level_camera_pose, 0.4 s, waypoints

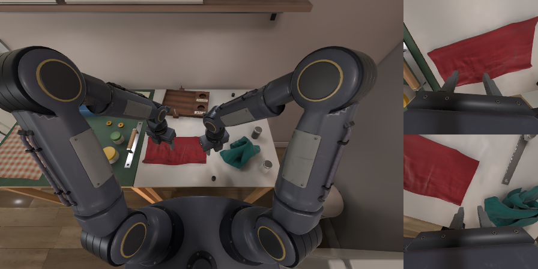R 48 641 330, 0 100 0, 90 0 43, 32. L -164 643 362, 0 100 -1, 93 0 -38, 58. Base. Head 0 57. Camera 716, 0 84 54, 100 0 0
R512660333500600500590500543032 L459661341500600499593500462058 B500500500 E500500

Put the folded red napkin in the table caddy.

R516660334500600500600500499032 L467660345500600499600500498058 E501500
